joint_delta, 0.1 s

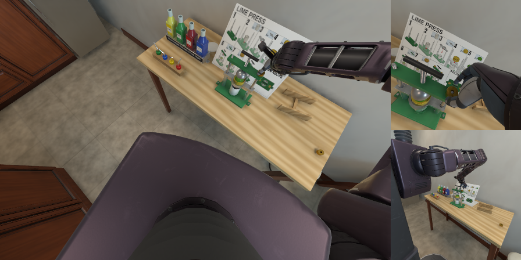R joints 102 23 -126 95 -130 49 -60, 592 -41 244, 9 28 -96, 95 -31 0, 21, tips 12 16 105, 13 63 105, 5 37 63, -9 33 55, -18 33 50. Torso joints 809. Base. Camera 98 22 681, 28 14 -95, 45 -89 0

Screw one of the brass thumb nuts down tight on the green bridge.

R486517517495497477446499t500500500i500500500m500500500r500500500l500500499 B500500500
